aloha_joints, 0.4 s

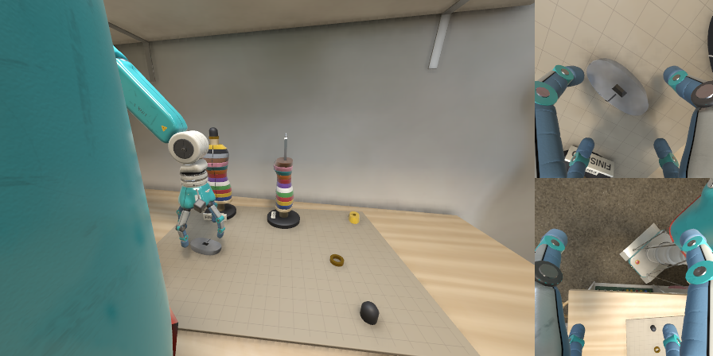R joints 131 62 -91 98 -37 115 151, 312 -221 510, -28 -20 -94, -9 98 -19, 126, tips 0 -73 123, 72 0 123, 0 72 123, -72 0 123. L joints 29 109 -77 127 -103 41 -111, 214 505 62, 0 -1 -100, -81 -59 1, 98, tips 0 56 123, 56 0 123, 0 -55 124, -56 0 123. Torso joints 516. Base. Head 56 18. Camera 129 77 334, 54 78 -31, 82 -57 0
[0.505, 1.910, -1.339, 2.213, -1.802, 0.708, -1.937, 0.78, 0.000, 0.056, 0.123, 0.056, 0.000, 0.123, 0.000, -0.055, 0.124, -0.056, 0.000, 0.123, 2.291, 1.090, -1.588, 1.717, -0.652, 2.013, 2.639, 1.00, 0.000, -0.073, 0.123, 0.072, 0.000, 0.123, 0.000, 0.072, 0.123, -0.072, 0.000, 0.123, 0.516, 0.000, 0.000, 0.000, 0.969, 0.318]

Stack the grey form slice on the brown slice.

[0.512, 1.894, -1.329, 2.222, -1.818, 0.728, -1.907, 0.78, 0.000, 0.057, 0.123, 0.056, 0.000, 0.123, 0.000, -0.056, 0.124, -0.057, 0.000, 0.123, 2.291, 1.090, -1.588, 1.717, -0.652, 2.012, 2.639, 1.00, 0.000, -0.073, 0.123, 0.072, 0.000, 0.123, 0.000, 0.072, 0.123, -0.072, 0.000, 0.123, 0.516, 0.000, 0.000, 0.000, 0.967, 0.320]
